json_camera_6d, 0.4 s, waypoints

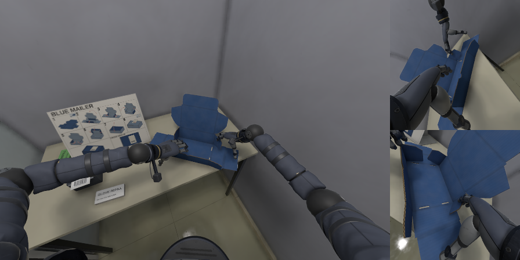R 173 103 779, -8 76 64, -49 -59 64, 96, tips 15 -26 115, 21 120 116, 4 121 117, -13 120 113, -28 116 93. L -104 132 684, -3 44 90, -86 45 -25, 96, tips 15 25 116, 21 -118 116, 4 -120 117, -12 -120 113, -28 -117 93. Base. Camera 703, 0 -69 -73
{"right": {"position": [0.173, 0.103, 0.779], "rotation": [-0.868, 0.265, -0.420, -0.491, -0.588, 0.643], "gripper": 0.096, "thumb": [0.015, -0.026, 0.115], "index": [0.021, 0.120, 0.116], "middle": [0.004, 0.121, 0.117], "ring": [-0.013, 0.120, 0.113], "little": [-0.028, 0.116, 0.093]}, "left": {"position": [-0.104, 0.132, 0.684], "rotation": [0.513, 0.778, -0.363, -0.858, 0.451, -0.246], "gripper": 0.096, "thumb": [0.015, 0.025, 0.116], "index": [0.021, -0.118, 0.116], "middle": [0.004, -0.120, 0.117], "ring": [-0.012, -0.120, 0.113], "little": [-0.028, -0.117, 0.093]}, "base": [0.000, 0.000, 0.000]}

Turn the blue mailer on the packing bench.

{"right": {"position": [0.172, 0.104, 0.780], "rotation": [-0.868, 0.264, -0.421, -0.491, -0.586, 0.644], "gripper": 0.096, "thumb": [0.014, -0.026, 0.116], "index": [0.020, 0.119, 0.115], "middle": [0.005, 0.121, 0.117], "ring": [-0.013, 0.120, 0.113], "little": [-0.028, 0.117, 0.092]}, "left": {"position": [-0.074, 0.089, 0.725], "rotation": [0.274, 0.814, -0.512, -0.961, 0.219, -0.168], "gripper": 0.096, "thumb": [0.015, 0.026, 0.115], "index": [0.021, -0.119, 0.116], "middle": [0.004, -0.120, 0.116], "ring": [-0.013, -0.121, 0.113], "little": [-0.028, -0.117, 0.093]}, "base": [0.001, 0.000, 0.000]}
